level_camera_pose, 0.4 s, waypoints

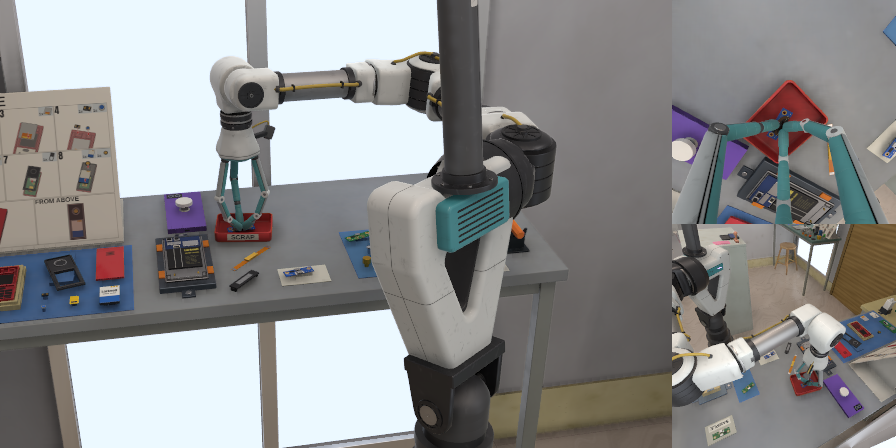R -180 879 1677, 1 100 -5, 29 -5 -96, 4, tips 0 -15 198, 5 2 199, -5 2 199. Base. Camera 901, 0 46 89, 100 0 0
R455720669501600495529495404004t500500500i500500500m500500500 B500500500

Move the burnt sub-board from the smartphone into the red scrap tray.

R455721669501600495529495404002t500508498i489495495m511495495
